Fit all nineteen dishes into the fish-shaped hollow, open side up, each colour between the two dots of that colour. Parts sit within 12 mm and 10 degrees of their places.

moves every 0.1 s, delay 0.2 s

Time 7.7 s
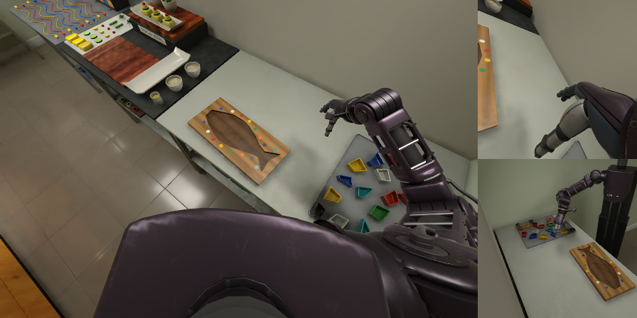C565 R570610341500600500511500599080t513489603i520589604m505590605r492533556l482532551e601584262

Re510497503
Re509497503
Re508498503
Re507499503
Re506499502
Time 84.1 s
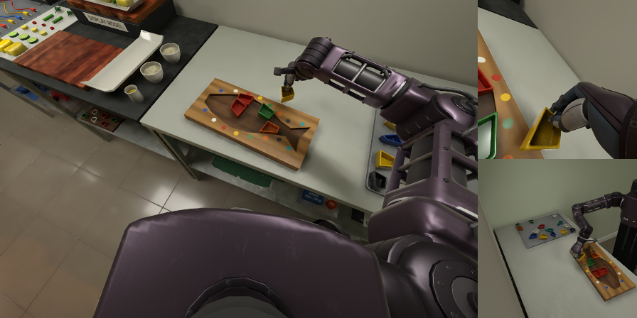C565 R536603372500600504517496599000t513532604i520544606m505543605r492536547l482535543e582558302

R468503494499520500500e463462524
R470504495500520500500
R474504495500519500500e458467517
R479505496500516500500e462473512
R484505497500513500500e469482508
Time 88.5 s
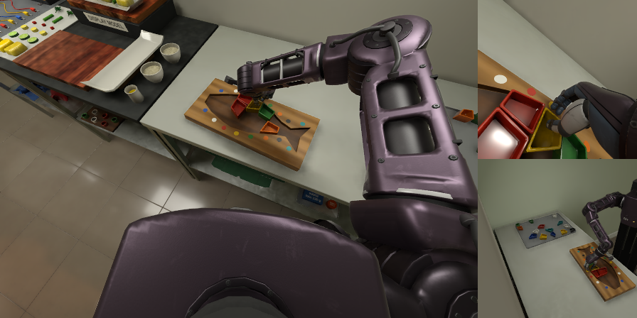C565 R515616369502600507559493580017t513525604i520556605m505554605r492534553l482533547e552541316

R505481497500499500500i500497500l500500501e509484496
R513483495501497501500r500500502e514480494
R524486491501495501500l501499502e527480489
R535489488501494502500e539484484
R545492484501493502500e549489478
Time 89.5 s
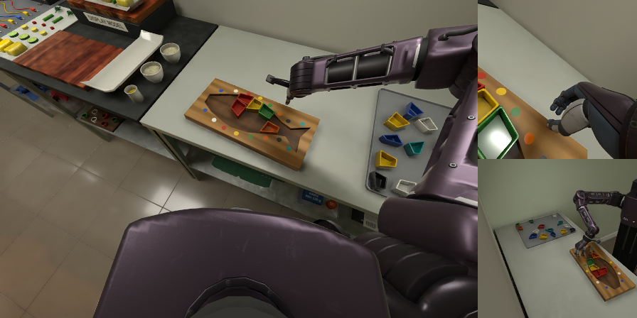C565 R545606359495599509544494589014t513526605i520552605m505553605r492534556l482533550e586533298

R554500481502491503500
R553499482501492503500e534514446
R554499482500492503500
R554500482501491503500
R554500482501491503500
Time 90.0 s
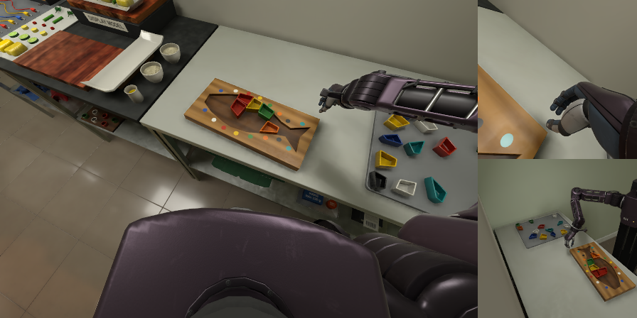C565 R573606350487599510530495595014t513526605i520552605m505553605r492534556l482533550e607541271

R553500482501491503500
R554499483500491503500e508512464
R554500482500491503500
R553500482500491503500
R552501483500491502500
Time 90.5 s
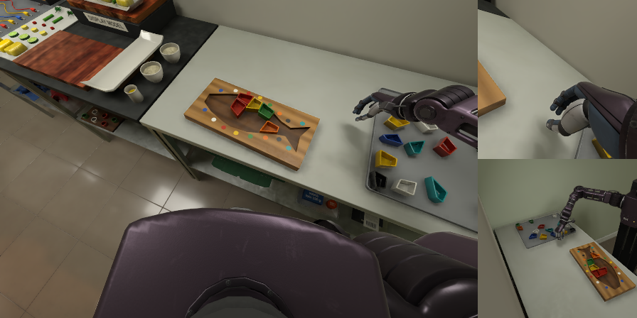C565 R601605341480598508516495599014t513526605i520552605m505553605r492534556l482533550e613546251

R549503484500491502500
R545507485500492503500
R536509488500493502500
R528511491501494501500
R517511494500495501500
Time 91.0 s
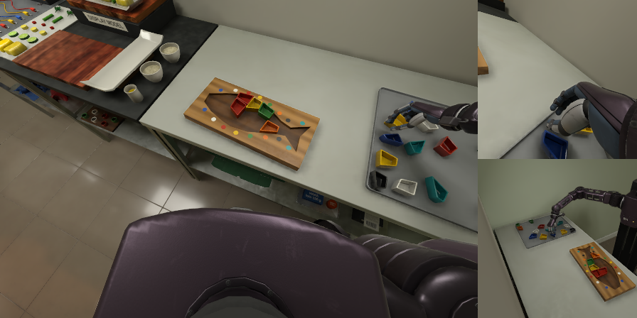C565 R625608333474596505502495600014t513526605i520552605m505553605r492534556l482533550e613548249

R509511497500497501500
R503507499
hold
hold
hold
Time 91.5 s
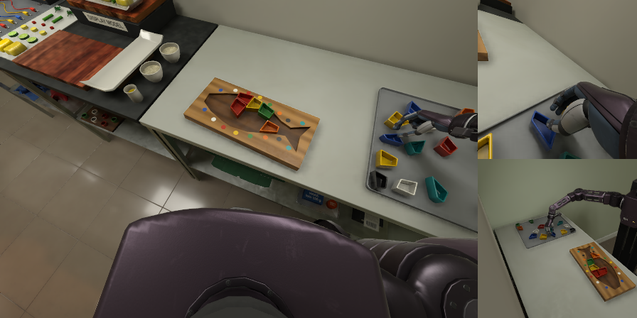C565 R630612332472596504498495600014t513526605i520552605m505553605r492534556l482533550e612550254

hold
hold
hold
R498499500
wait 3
R498505500
R498511500
R498514500
R499513499t500505500i500495500m500495500
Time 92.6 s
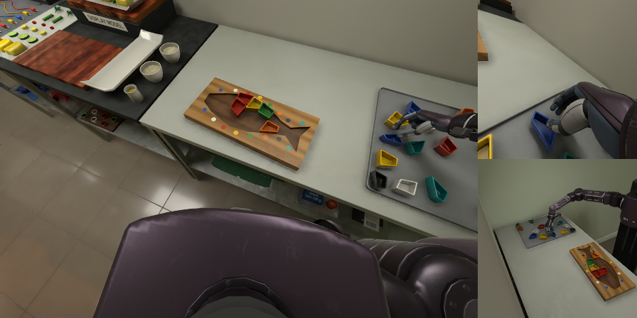C565 R630614332472596504498495600014t513526605i520552605m505553605r492534556l482533550e612551254

R499509499
R499505500t500505500i500495500m500494500
R498502500t500505500i500495500m500494500
Rt500505500i500495500m500494500
Rt500505500i500495500
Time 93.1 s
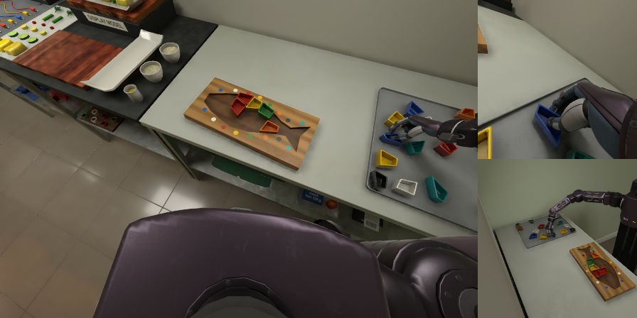C565 R630619332472596504498495600004t513531605i520547606m505547606r492534556l482533550e612552256

R499498499t500504498i499498499m500498498
R499495500t501510496i498496498m499496497r500500498l500500498
R499490500t502516493i498493496m499493495
R499482500i499496497m499493496r500500497
R499476499t502517494i499493497m499492497l501500498
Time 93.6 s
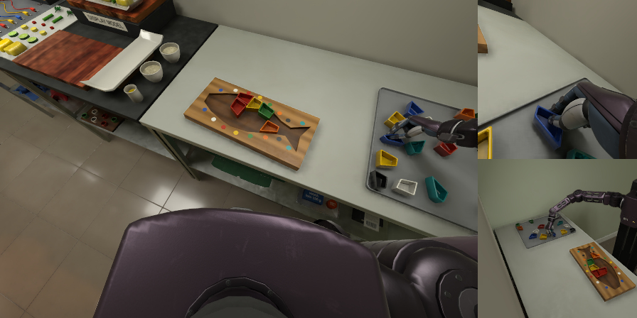C565 R630618332472596504498495600000t512532605i519543606m505544605r492534555l482533549e612552255

R499476499r500500498
R498481500m500491496r500500498l501500498
R499489500
Rr500500498l500500498
hold
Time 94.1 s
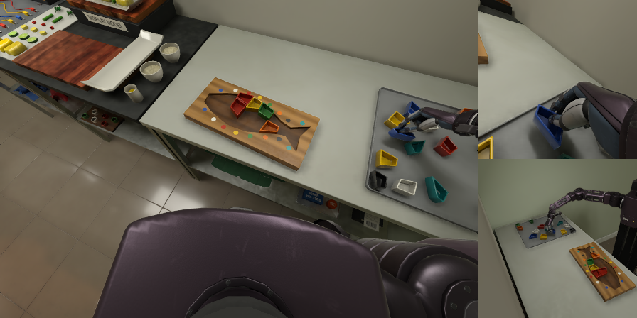C565 R630608332472596504498495600000t512533605i521544606m506544606r492534551l483533546e612549252

Rr499500498l500500498
hold
R493498501500501500500
R485496503500502500500t502516494i497492497r500501499l500501499
R475494505500503500500
R465495507500504500500
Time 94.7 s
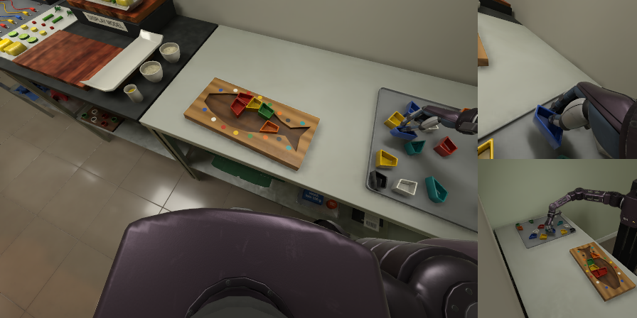C565 R629608332472596504499495600000t513533605i521544606m507544606r491534549l482533544e612549251

R456496509500505500500
R448497511500506501500r500501499l500501500
R443498513500507501500
R441498514500507501500
R441499514500507501500
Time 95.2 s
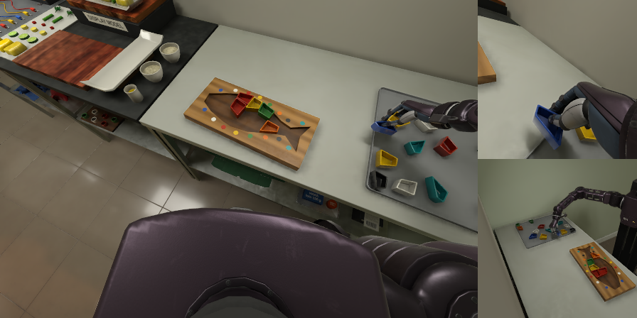C565 R609606337472596507507495600000t513533605i520544606m507544606r492535548l482534543e613548247

R442499513500507501500
R441500513500507501500
R442499513500507501500
R442500513500507501500
R443499514500507501500
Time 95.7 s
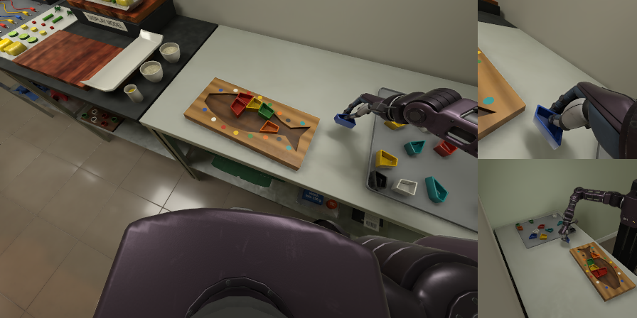C565 R580606344472596510518495598000t513533605i520544606m507544606r492535547l482535543e611547258

R443500514500507501500
R442500513501507501500
R442500513501507501500e475505547
R443499513500507501500e469503549
R442499513500507501500e464503549
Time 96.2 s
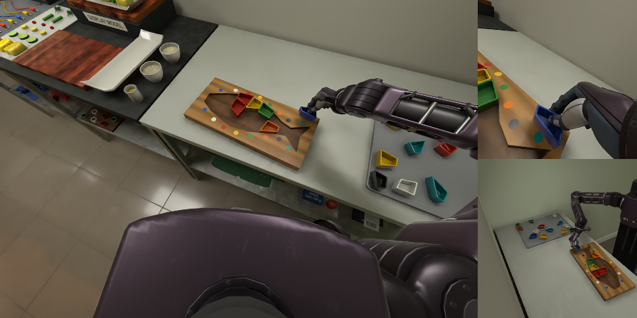C565 R551606351473595513530495595000t513533605i520544606m507544606r492535547l482535543e603550280

R442500512500507501500e460507546
R442499513500507501500e455506544
R442500513500507501500e449494543
R442500512500507500500t503516494i498493497r500501499e442483541
R442499512501507500500
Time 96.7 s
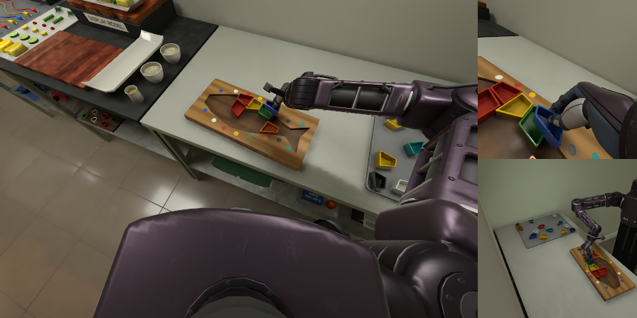C565 R522607358473595516541496591000t513533605i520544606m507544606r492535547l482535543e582551303

R442498512501507500500
R442500512501507501500
R445500512500506501500
R448502511500506500500e438485513
R454503510501505500500e442484508
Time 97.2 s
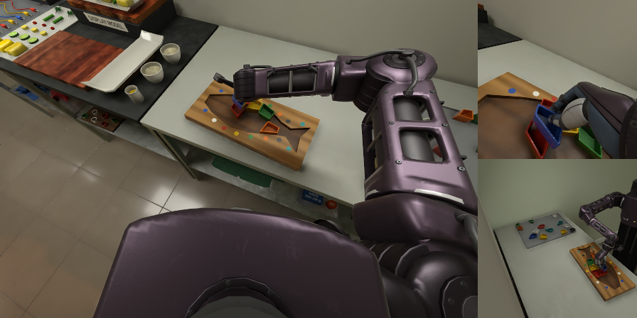C565 R493607364475595520552496585000t513533605i520544606m507544606r492536547l482535543e553552316

R461503508502505500500
R471506505500504501500e472520499
R481507503
R490507501500501500500
hold
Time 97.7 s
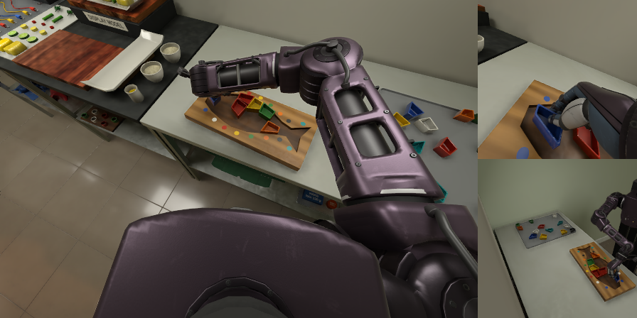C565 R474609369476595522560497580000t513533605i520544606m507544606r492536547l482535543e532553318

hold
hold
hold
hold
hold
R500500500
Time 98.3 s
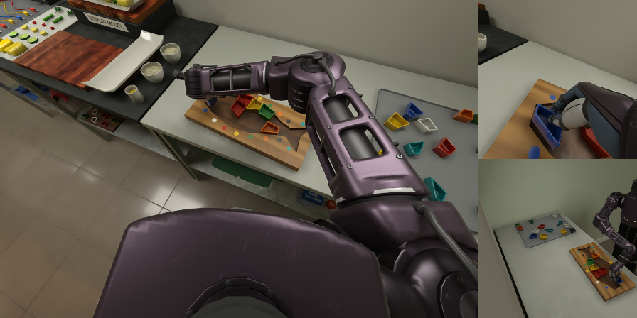C565 R472611369476594522560496580000t513533605i520544606m507544606r492536547l482535543e530554318

hold
R501500499
hold
hold
R499499499
R499500499499500499500
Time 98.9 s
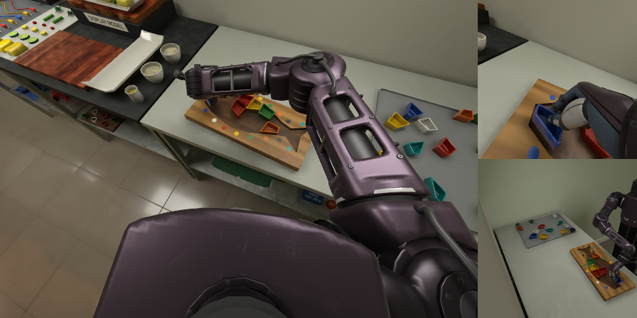C565 R473611369476594522560496580000t513533605i520544606m507544606r492536547l482535543e531554318

R499502500498499496500
R500505500497499496500
R500510499498499497500
R499512499e499513498
R498510500e499514498
R498507500e497510499
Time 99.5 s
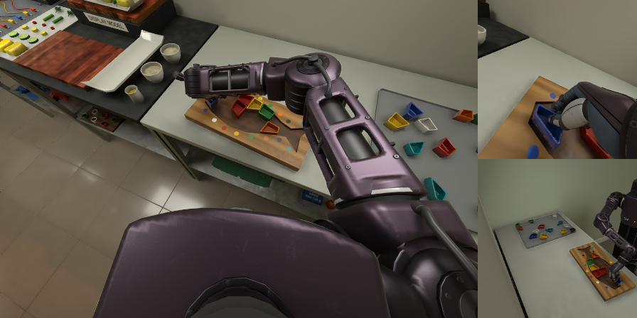C565 R473614369480596519558496581000t513533605i520544606m507544606r492536547l482535543e529556317

R498504499e499505499
R498503499
hold
hold
hold
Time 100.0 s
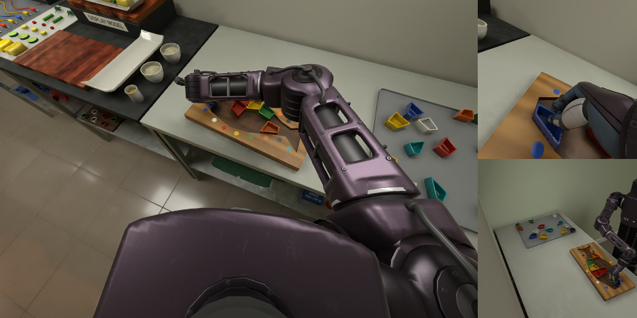C565 R472617370480596519558496581000t513533605i520544606m507544606r492536547l482535543e528559317

Rt501508497i499496499m499495498
Rt501500500i500499500m500499500
Rt500498500i500502500m500502500
Rt500496500i500504500m500504500
Rt500493499i501510499m500510499r500500501l500500501
Rt499494499i499508499m499508499r500497503l500499503
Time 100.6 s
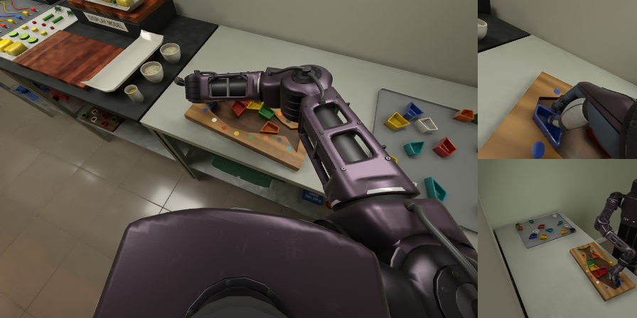C565 R472617370480596519558496581002t513531605i521545606m507546606r492536547l482535543e528559317

Rt499497500i499505500m499504500r500499504
Ri499501500m499500500r500498504l501499504
R499495499r500500505l501499503
R499487499i500499500l500499503e502489501
R500479499e500480503
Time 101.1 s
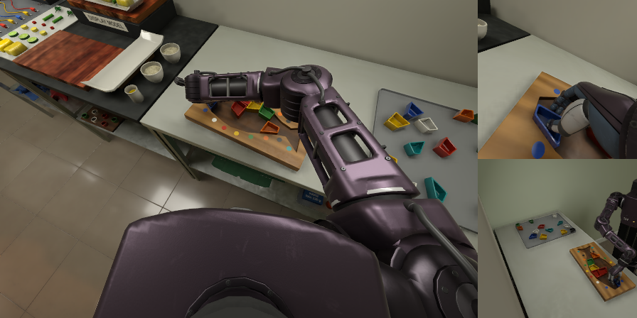C565 R472617370480596519558496581015t513525605i520553605m506553605r492534552l482533547e528559317

R500473499r500500502e500475503
R500477499e500479502
R500486499l501500501e499486501
Re500495500
hold
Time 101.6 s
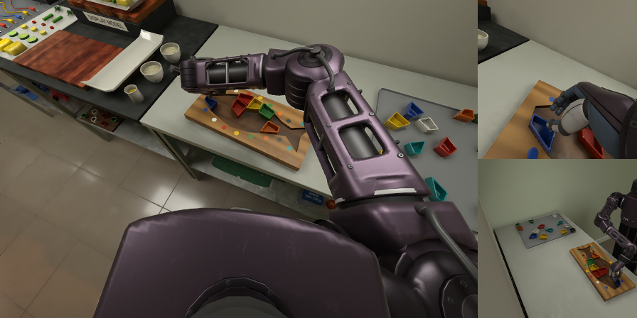C565 R472606370480596519559496581014t512525605i520553606m505553605r492534556l482533549e528549318

hold
hold
B499495501
B497488504
B494478507
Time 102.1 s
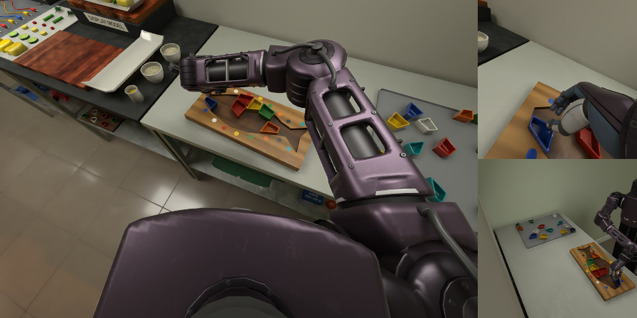C565 R472607370480596519558496581014t512525605i520553606m505553605r492534556l483533550e528549318

B492470510
B490461512
B488455514
B486448516
B485443518
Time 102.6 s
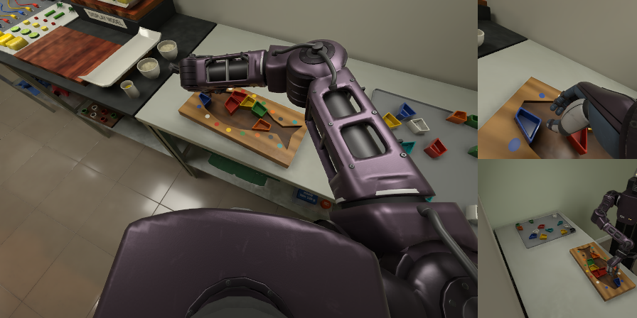C565 R472607369480596519559496581014t512525605i520553606m505553605r492534556l483533550e531549317

B485439520
B484435521
B483433521
B483432521
B483433521
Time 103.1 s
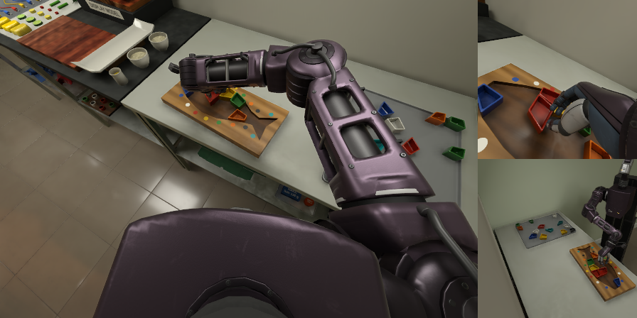C565 R472607370480596519559496581014t512525605i520553606m505553605r492534556l483533550e532549316

B483434521
B484436520
B485440519
B486445517
B487451516
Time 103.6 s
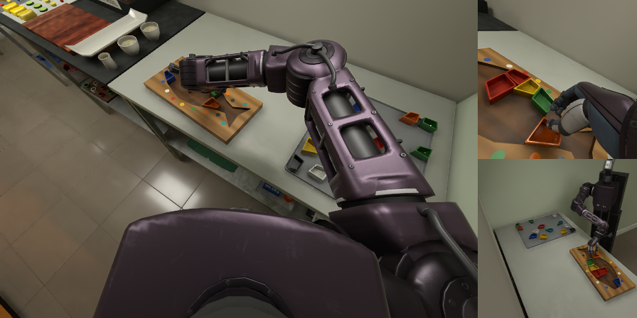C565 R472607370480596519558496581014t512525605i520553606m505553605r492534556l483533550e530549317

B489458514
B491465511
B493473508
B495481506
B498491503
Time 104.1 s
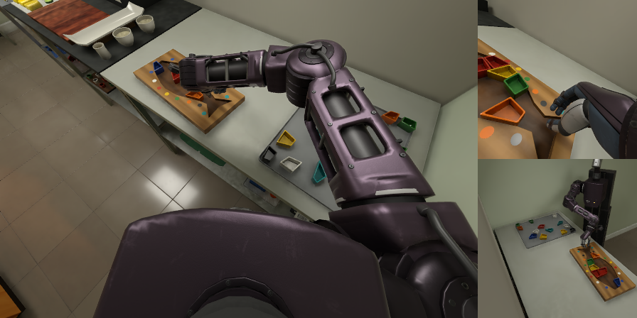C565 R472606370480596519558496581014t512525605i520553606m505553605r492534556l483533550e527549318

hold
hold
hold
hold
hold
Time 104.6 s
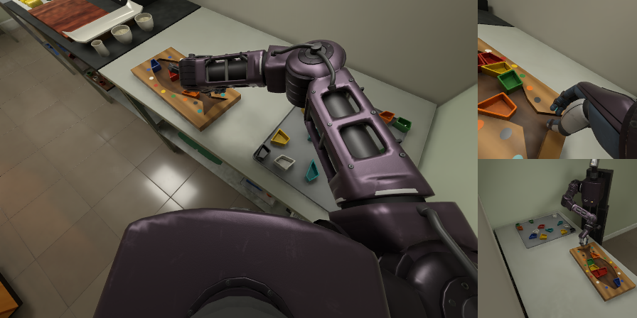C565 R472607369480596519558496581014t512525605i520553606m505553605r492534556l483533550e529549317

hold
hold
R508499501500501500500
R519498502500502500500
R531498504500504500500e523492502
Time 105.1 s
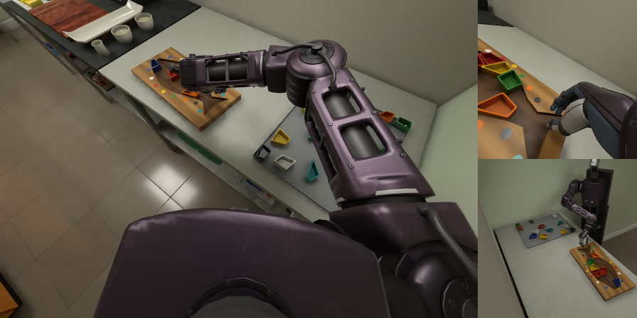C565 R472607370480596519559496581014t512525605i520553606m505553605r492534556l483533550e529549318

R539499505500505500500
R547499506500506500500
R554499505500508500500
R557499504500509500500
R558500503500509500500
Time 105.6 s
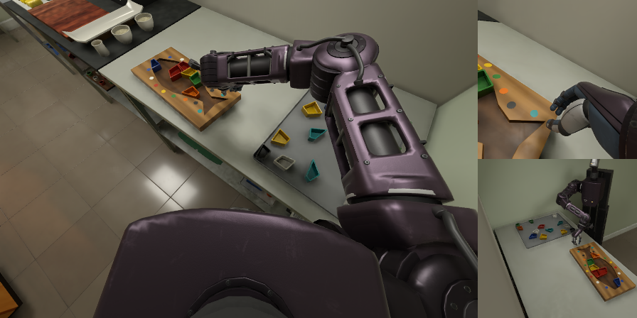C565 R491606372482596521565496576014t512525605i520553606m505553605r492534556l483533550e546547318

R558500502500509499500
R557500501500510499500
R557499500500510499500
R557499498500511500500
R557499497500511500500
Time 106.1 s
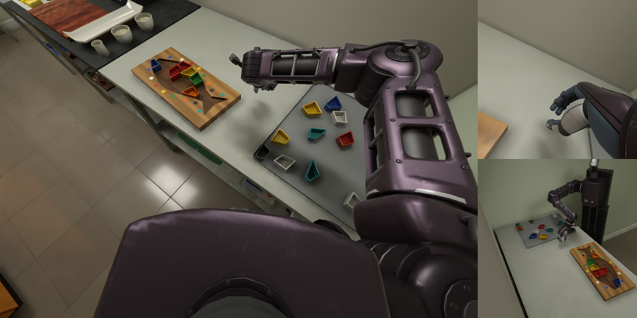C565 R520606374485596524577496564014t512525605i520553606m505553605r492534556l483533550e566547312

R557499496500512500500
R555499495500512499500
R555499493500512499500
R556500492500513499500
R557500491500513500500
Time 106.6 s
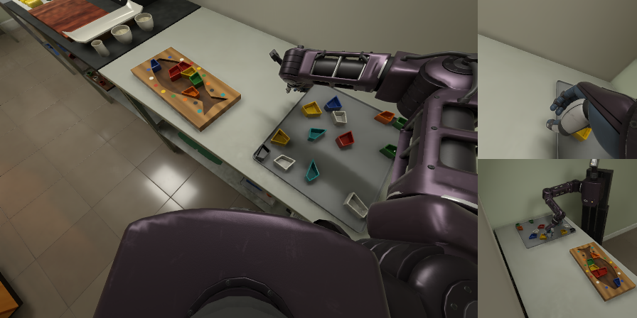C565 R550606373490596526588496548014t512525605i520553606m505553605r492534556l483533550e581547303

R557499490500514500500
R555499489500514499500
R555499487500515499500
R555499486500515499500
R556499485500515500500
